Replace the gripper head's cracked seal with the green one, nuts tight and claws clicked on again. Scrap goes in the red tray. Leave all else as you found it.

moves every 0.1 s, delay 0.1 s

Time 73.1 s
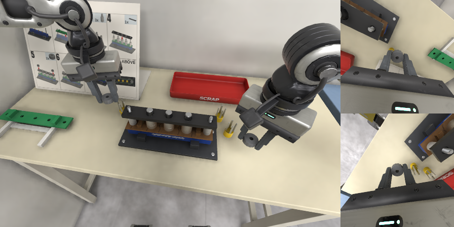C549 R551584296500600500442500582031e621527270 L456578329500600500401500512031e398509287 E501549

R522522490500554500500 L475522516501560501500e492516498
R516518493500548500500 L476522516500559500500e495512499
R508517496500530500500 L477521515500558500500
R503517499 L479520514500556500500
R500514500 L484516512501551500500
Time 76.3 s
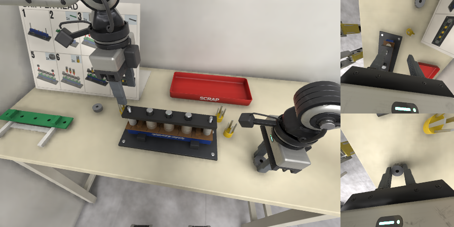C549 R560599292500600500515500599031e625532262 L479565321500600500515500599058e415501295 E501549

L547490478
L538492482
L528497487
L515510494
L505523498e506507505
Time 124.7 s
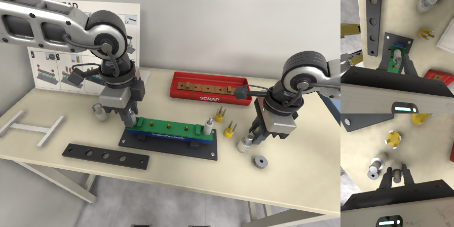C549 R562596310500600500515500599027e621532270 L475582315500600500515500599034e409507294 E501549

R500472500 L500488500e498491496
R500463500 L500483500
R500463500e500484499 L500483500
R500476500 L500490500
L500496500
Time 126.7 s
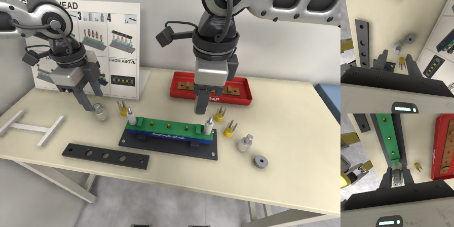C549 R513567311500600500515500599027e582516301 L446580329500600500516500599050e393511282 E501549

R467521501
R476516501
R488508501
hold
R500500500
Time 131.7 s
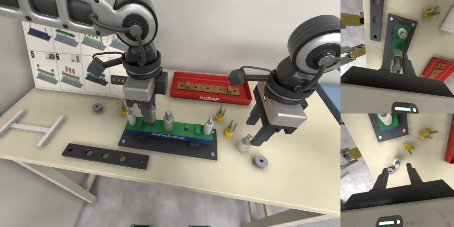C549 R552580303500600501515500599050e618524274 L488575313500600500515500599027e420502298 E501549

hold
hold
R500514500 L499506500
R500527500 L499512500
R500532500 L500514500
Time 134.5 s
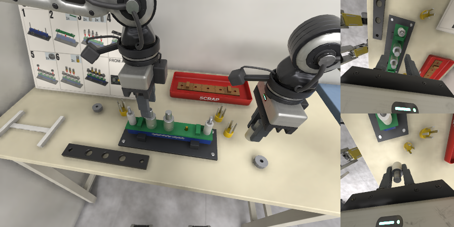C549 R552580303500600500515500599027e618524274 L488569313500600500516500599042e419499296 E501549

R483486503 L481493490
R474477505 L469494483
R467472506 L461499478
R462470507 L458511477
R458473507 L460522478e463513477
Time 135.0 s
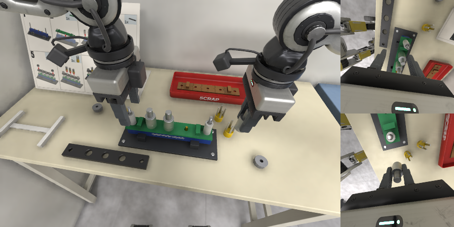C549 R537568305500600500515500599027e607518286 L472569304500600501515499599058e403500287 E501549

R454483508 L466531481e470516481
R453497508 L472533485
R459514508 L479529488
R469526506e472507516 L485522492
R479527504 L493512496
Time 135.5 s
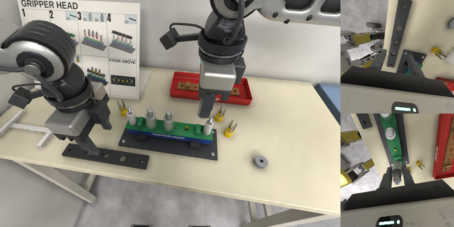C549 R515569309500600500515500599027e587516299 L458584297500600500516500599058e391509279 E501549

R487522502 L498503498
R494513501
hold
hold
hold
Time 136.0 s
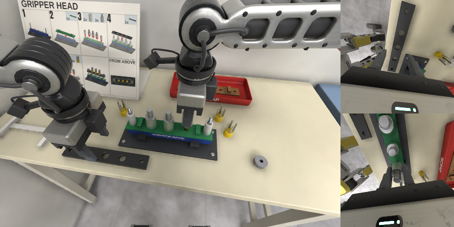C549 R512576310500600500515500599027e583518301 L457585296500600500516500599058e390510279 E501549

R500505500 L499513501
R501511500 L499526501
R500514500 L500531501499501500500
R500512501 L500527500
R500510500 L500521500
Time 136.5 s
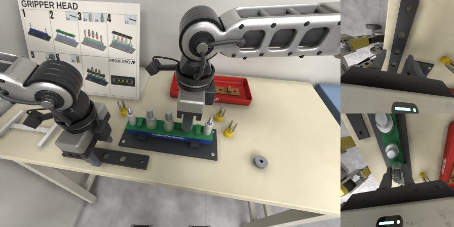C549 R512581310500600500515500599027e583521301 L457596296500600499516501599058e391515282 E501549

R500507500 L500514500
R500504500 L500507500
hold
hold
hold
R500501500499500500515 L500500500500500500460
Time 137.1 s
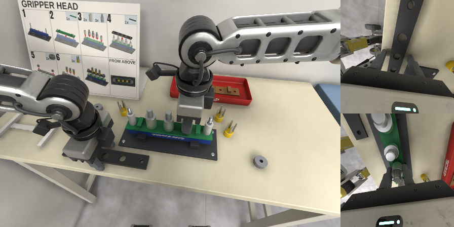C549 R512583310500600501515499599027e583522301 L457600296500600499516501599058e392517283 E501549

L500500500500500500460
L500500500500500500460
hold
hold
L500500500500500500463
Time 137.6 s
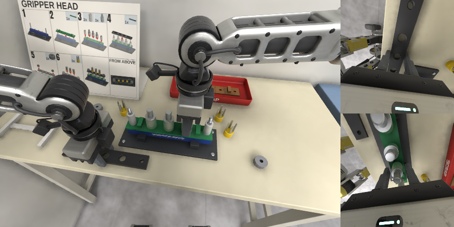C549 R512583310500600500515500599042e583522301 L457600296500600499516501599036e392517283 E501549

hold
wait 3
R500489500 L500487500e498490496
R500476500 L500473500
R500468500 L500464500
R500469500 L500465500
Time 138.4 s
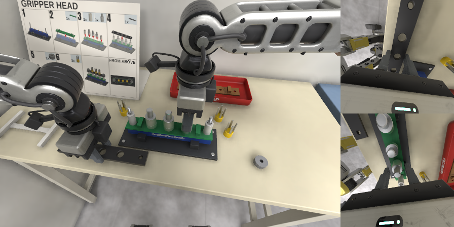C549 R512573310500600500515500599042e584518301 L457588296500600500516500599036e391512280 E501549

R500480500 L500477500
R500492500
hold
hold
R510496496
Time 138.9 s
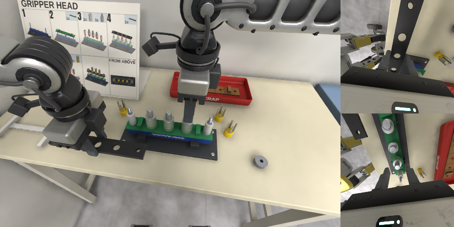C549 R512569310500600500515500599042e583516300 L457585296500600499516501599036e390510279 E501549

R521493492 L502498500
R535495487 L510491503
R544501483 L520482508
R549512482e546507471 L532473512e528479519
R549523482e545512467 L541467514e536475521
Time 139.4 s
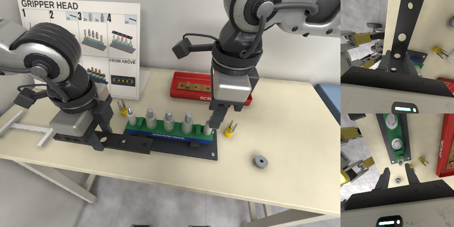C549 R530569303500600500515500599042e602517290 L465578299500600499516501599036e397505284 E501549

R547529482 L548467516e543477523
R545531482 L552472518e547482523
R543530484 L553483518501499499500e550490523
R539528485 L551494517e549495520
R531522488 L542500515
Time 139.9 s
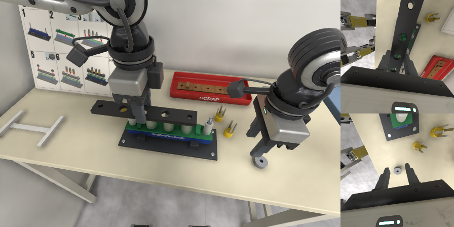C549 R554585294500600500515500599042e622526269 L492566308500600500515500599036e422497296 E501549

R522516491 L530501511
R512508495 L516500506
hold
R500500501
hold
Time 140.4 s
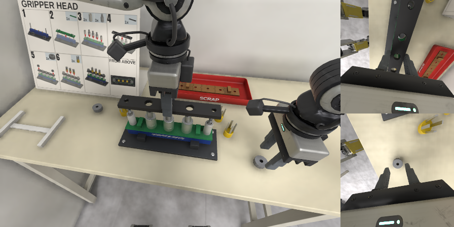C549 R560589292500600500515500599042e625528261 L500567311500600500515500599036e430497299 E501549

R500501500 L500501500
R500509500 L499505501500501501500
R499517501 L499508501500501502500
R499520501 L500509501
R500518500 L500508500
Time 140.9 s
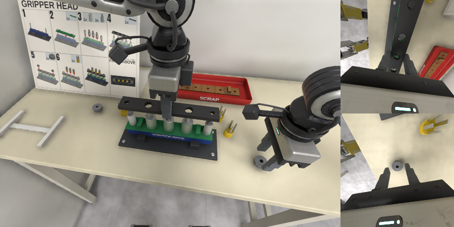C549 R560596292500600499515501599042e625530262 L500570312499600500516500599036e431498299 E501549

R500513500 L499508500
R500509500 L500507500
R500505500 L500504500
hold
hold
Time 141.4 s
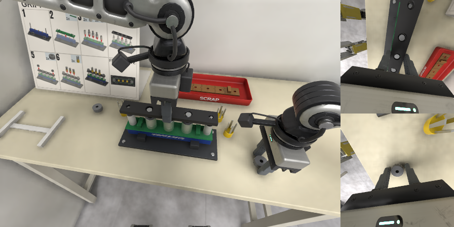C549 R560599292500600500515500599042e625532263 L500572311499600500516500599036e431500300 E501549

hold
L500505500
L500510500
L500511500
L500507500
hold
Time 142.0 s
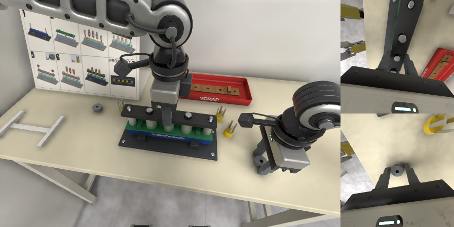C549 R560599292500600500515500599042e625532263 L500576312499600500516500599036e432502301 E501549

L499501500
hold
hold
L500501500500500501514
hold
hold
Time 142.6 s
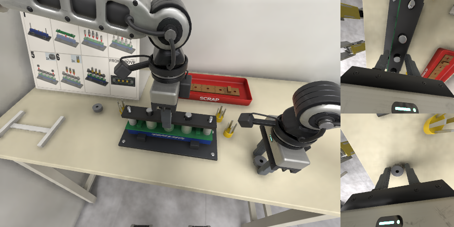C549 R560599292500600500515500599042e625532263 L500576311499600500516500599050e432502301 E501549

hold
hold
hold
L500493500500500500496
L498485501
L492479504
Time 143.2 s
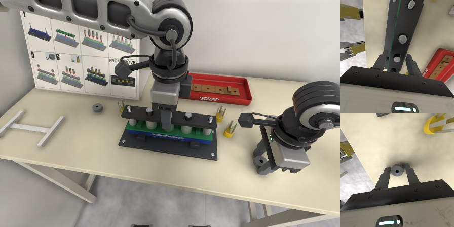C549 R560599292500600500515500599042e625532263 L500574312499600500516500599046e431501300 E501549

L483477508
L467484516e470495489
L452494522e460502487
L445501525e457508485
L445504525e459511484
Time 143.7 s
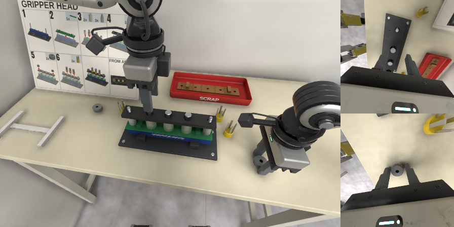C549 R560599292500600500515500599042e625532263 L481567321499600500516500599046e415500294 E501549

L447513525500500500500e465515486
L450522524e470518488
L451530522e474520489
L453532521500499500500e478519490
L456530520
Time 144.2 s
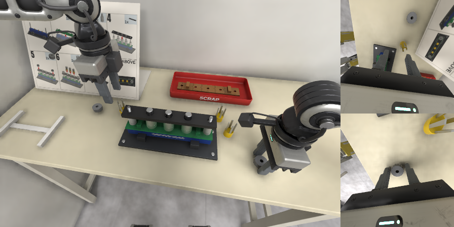C549 R560599292500600500515500599042e625532263 L454579333500600500516500599046e399509288 E501549

L460527519
L468522515
L477516511
L487509506
hold
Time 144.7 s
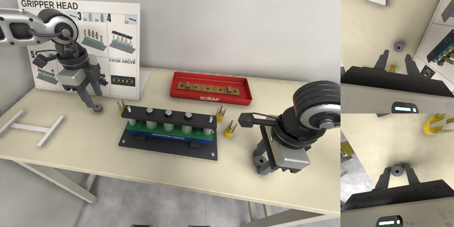C549 R560599292500600500515500599042e625532263 L439589340500600500515500599046e394516286 E501549

hold
hold
hold
L501513500
L501526500
L500526500
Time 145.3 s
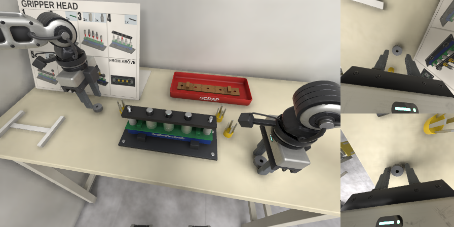C549 R560599292500600500515500599042e625532263 L439593340500600500515500599046e395518287 E501549

L500517500
L500508500
hold
hold
hold
R500500500500501500460 L500500500500500500460
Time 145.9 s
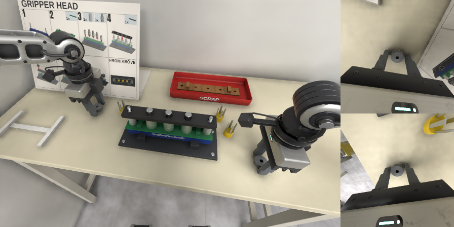C549 R560599292500600500515500599042e625532263 L439599340500600500515500599046e395520287 E501549

R500500500500501500460 L500500500500500500460
R500500500500500500469 L500500500500500500466
hold
hold
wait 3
R500491500 L500491500
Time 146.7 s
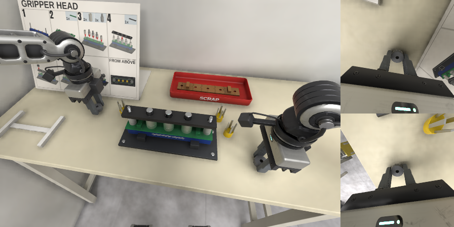C549 R560599292500600500516500599031e625532263 L439599340500600500515500599031e395520287 E501549

R500482500 L500482500
R500477500 L500476500e498486495
R500477500 L500477499
R500485500 L501485500
hold
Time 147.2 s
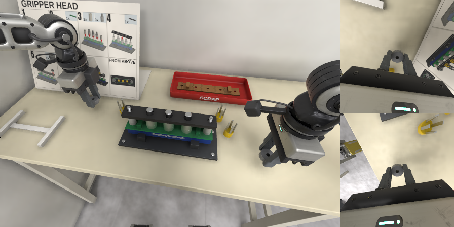C549 R560589292500600500516500599031e625529262 L439589340500600500515500599031e395515286 E501549

hold
R500500500 L500500500
R499499500500496500500 L501499499500497500500
R492493503500478500500 L506495496500484500500
R484486507500458500500e490490520 L512491492500468500500
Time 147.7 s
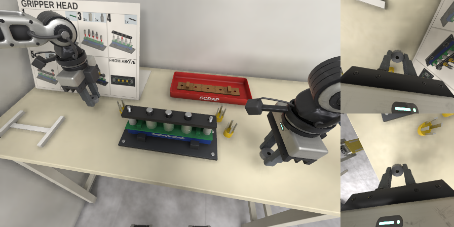C549 R559588292500600500502500600031e624528263 L440588339500600500506500600031e395515286 E501549

R477480511501446500500 L518487488500454500500
R471475514500441500500 L522484485500445500500
R469473514500440500500 L524482484500441500500e506484501
R469473514500440500500 L524482484500440499500e508481501
R469474514500440500500 L524482484500440500500e509481501
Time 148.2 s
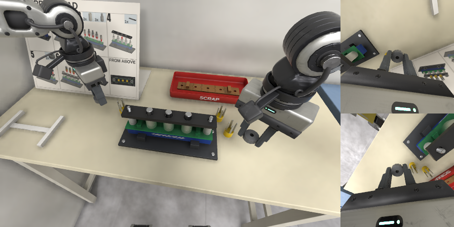C549 R544575299500600500414500551031e613521280 L451580332500600500421500561031e398508286 E501549

R468475514500440500500 L523482484499440500500e511482501
R468480514500441500500 L524482484500441500500e512480501
R470486514500443500500 L524482484500441500500e513479500
R475493512500445500500 L524483483500440500500e515478500
R481498509500450501500 L524484483499440499500e516478499
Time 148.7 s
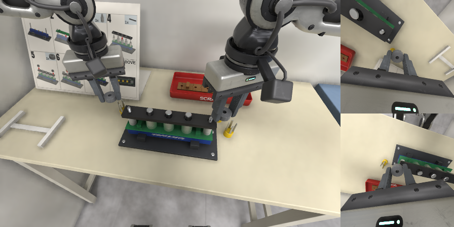C549 R527566307500600500419500442031e598518293 L465570322500600500415500448031e404497286 E501549

R489500504500469501500 L524487484499443499500
R496500501500488500500 L523490485500447500500
L518494487500455500500
L514498490499465500500
L507500495499480500500
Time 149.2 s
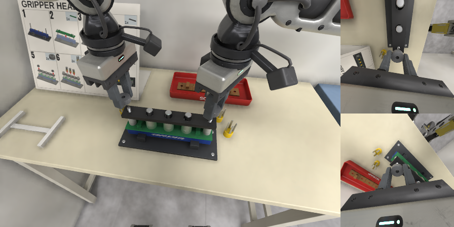C549 R525566307500600499431500427031e596519295 L474566316500600500475500403031e413488286 E501549

hold
hold
hold
R501505500 L500505500500495500500
R501510500 L500510501500491500500
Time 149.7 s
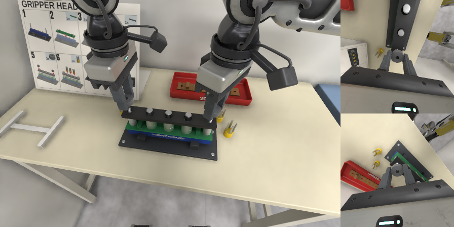C549 R525567308500600500431500428031e596519295 L475567315500600500484500401031e414488286 E501549

R501512500 L500512501500489500500
R500511500 L500510500500490500500
R500509500 L500508499500494500500
R500507500 L500507500
R500504500 L500504500
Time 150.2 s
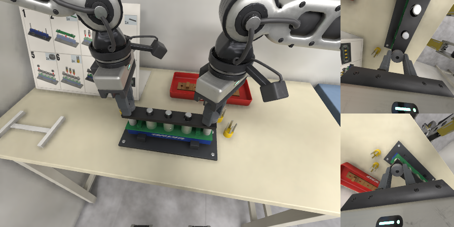C549 R525572308500600500431500428031e596522295 L475572316500600500498500400031e415488288 E501549

hold
hold
R500502500500525500500 L501502500500525500500
R500502500500550500500 L501502500500549500500e494510503
R500502500500560500500 L501502500500560499500
R500502500500561500500e500494499 L501502500500562500500
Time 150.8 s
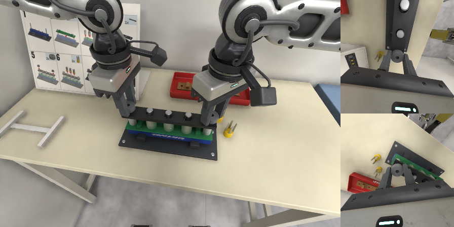C549 R525572308500600500403500476031e596521295 L475572316500600500445500417031e413491289 E501549

R500502500500562500500 L500502500500562500500
R501502500500562500500 L500502500500562499500
R501502500500561500500 L500502500500562500500e494511503
R501502500500561500500 L500502500500562500500
R501502500500562500500e499493499 L500501500500562500500
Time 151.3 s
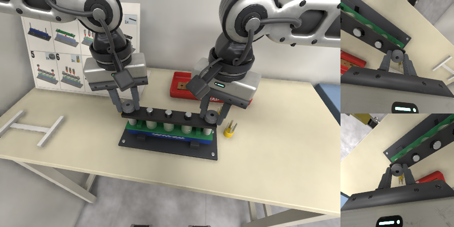C549 R525572308500600500436500577031e596518294 L475572316500600500401500514031e410498291 E501549

R501502500500562500500 L500501500500562500500
R501501500500562500500 L500501500500562500500
R502501500500562500500 L500501500500561500500e496510502
R502501500500561500500 L500501500500561500500
R502501499500561500500e500492498 L499501500500561500500
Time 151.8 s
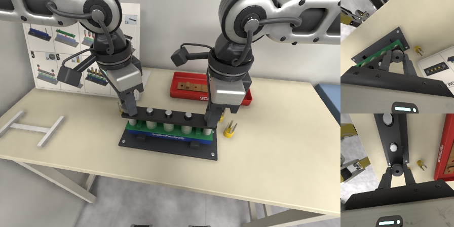C549 R525572308500600500531500595031e596515294 L475572315500600500459500591031e408504292 E501549

R501501499500562500500 L499501500500561500500
R501501499499562500500 L499501500500561500500e498507501
R501501499499562500500 L499501500500561500500
R501501499499562500500e499491498 L499501500500561500500
R501501499499561500500 L500501500500561500500
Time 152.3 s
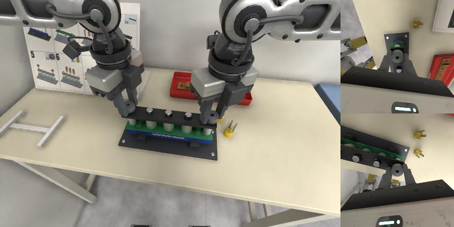C549 R525572308500600501600500502031e596511293 L475572315500600500572500569031e407508293 E501549

R501501499499561500500 L500501501500561500500
R501501499499562500500 L500501501500561500500e499506501
R500501499500561500500 L500501501500561500500
R500501499500561500500e500489497 L500501501500561500500
R500501499500557501500 L500501501500557500500
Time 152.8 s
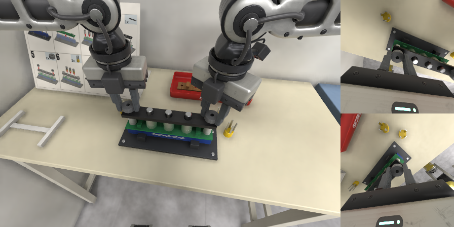C549 R525572308500600500545500411031e595507292 L475572315500600500594500465031e406512294 E501549

R500501499500536501500 L500501501500536500500
R500501499500513501500 L500501501500514500500
R500501499500502500500
hold
hold
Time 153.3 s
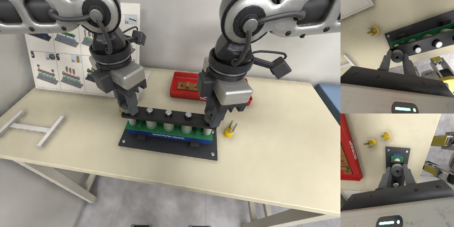C549 R525572308500600500514500401031e595505292 L475572315500600500577500436031e406513294 E501549

R500501499500500500514 L500501501500499500514
R500501499500499500511 L500501501500499500510
hold
hold
hold
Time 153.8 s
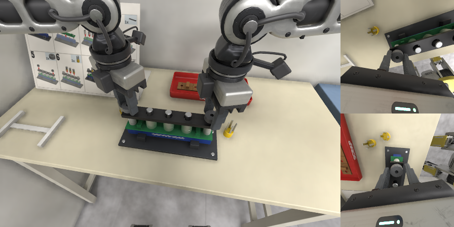C549 R525572307500600500515500401042e595505292 L475572315500600500577500437041e406513294 E501549

hold
hold
hold
R500500501500476500500 L500500500500475500500
R500500501500451500500 L500500500500450500500e500492498
R500500500500440500500 L500500500500440500500
